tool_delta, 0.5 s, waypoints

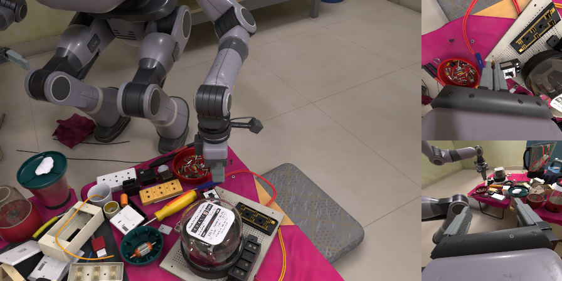R -560 443 783, 84 22 -50, -51 -3 -86, 94. L -12 597 536, 2 100 -3, -4 -3 -100, 6. Camera 948, -3 67 74, 100 5 0

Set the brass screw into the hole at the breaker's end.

L476495498505506573501
